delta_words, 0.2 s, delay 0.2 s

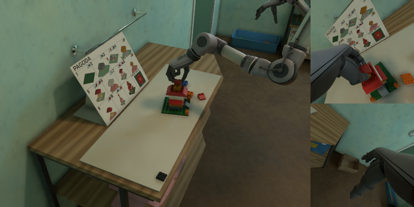R 669 590 1665, 6 100 8, -77 -1 63, 96, tips 15 -12 123, 26 105 124, 5 106 125, -16 106 122, -40 102 103. L 101 671 1105, -4 100 -6, 98 2 -22, 25, tips 15 -24 124, 22 -65 125, 5 -64 125, -12 -43 56, -28 -40 51. Base. Camera 1583, 0 59 81, 100 0 0

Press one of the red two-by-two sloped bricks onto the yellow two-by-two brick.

R right 0t500500500i500500500m500500500r500500500 L right 1 down 1 close 14t504468488i499516494m500516493r500500500l500501500
